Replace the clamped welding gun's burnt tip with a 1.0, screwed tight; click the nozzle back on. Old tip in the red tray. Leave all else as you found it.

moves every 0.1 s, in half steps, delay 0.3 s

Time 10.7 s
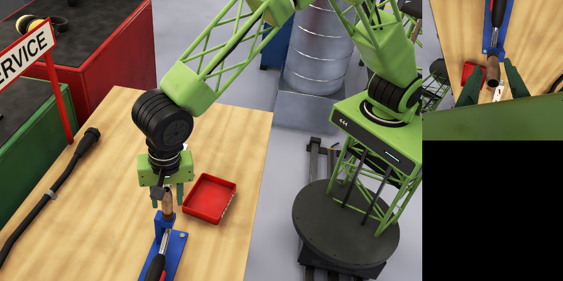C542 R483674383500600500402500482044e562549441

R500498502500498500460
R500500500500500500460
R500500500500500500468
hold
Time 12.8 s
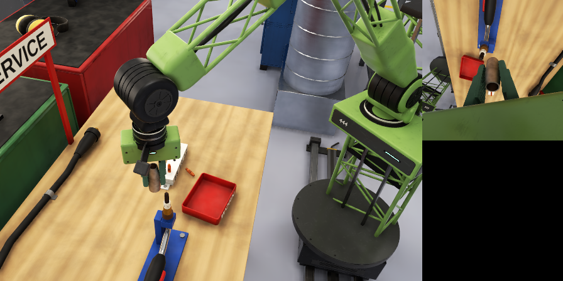C542 R475660385500600500402500481025e561548445

R445588512
R451590511
R465590507
R476592505
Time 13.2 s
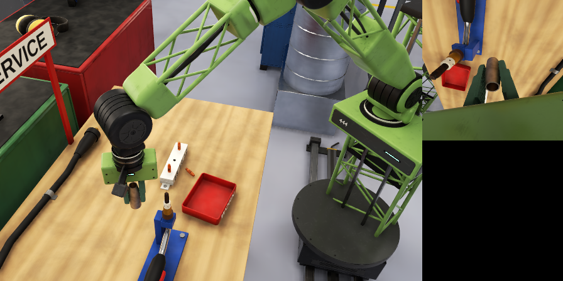C542 R462679388500600500402500481025e548561442

R489584504
R496570503
R502544500
R502522500
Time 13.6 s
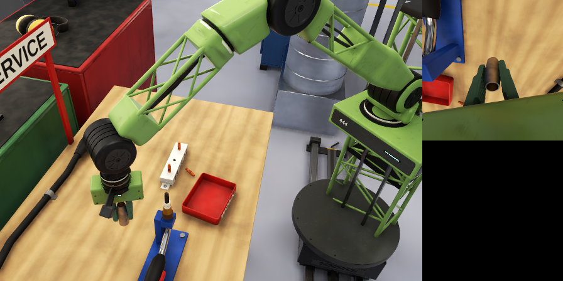C542 R454699390500600500402500481025e538575440

hold
hold
R500502500500500500517
hold
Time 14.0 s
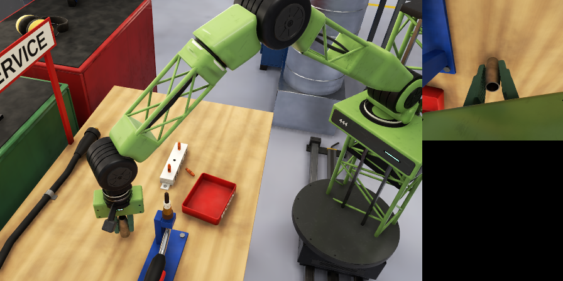C542 R453710390500600500402500481025e535580439

hold
hold
R500498500
R500486500
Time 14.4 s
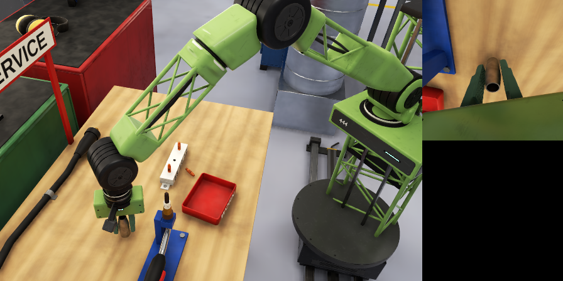C542 R453710390500600500402500481037e535580439

R500466500
R500434500
R500410500
R500396500
